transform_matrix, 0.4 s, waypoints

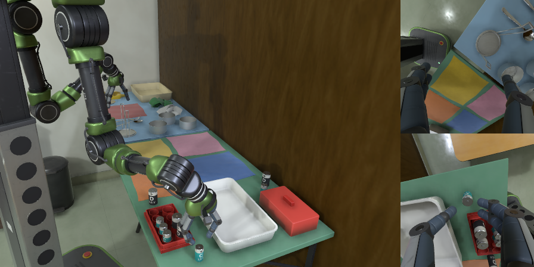R 130 -661 892, 1 0 -100, -86 50 -1, 38, tips 0 -28 146, 12 27 147, -12 27 146. L 462 202 1026, 0 0 -100, 98 17 0, 126, tips 0 75 145, 12 -74 147, -12 -74 147. Base. Camera -408 -1111 1523, 70 60 -40, 66 -75 3
right matrix: -0.504 -0.864 0.008 0.130 -0.864 0.504 0.002 -0.661 -0.005 -0.006 -1.000 0.892; gripper: 0.038; thumb: 0.000 -0.028 0.146; index: 0.012 0.027 0.147; middle: -0.012 0.027 0.146
left matrix: -0.173 0.985 -0.001 0.462 0.985 0.173 0.001 0.202 0.001 -0.001 -1.000 1.026; gripper: 0.126; thumb: 0.000 0.075 0.145; index: 0.012 -0.074 0.147; middle: -0.012 -0.074 0.147
base: 0.000 0.000 0.000

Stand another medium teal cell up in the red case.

right matrix: -0.503 -0.864 -0.006 0.131 -0.864 0.503 -0.001 -0.661 0.004 0.004 -1.000 0.846; thumb: 0.000 -0.028 0.145; middle: -0.012 0.026 0.146
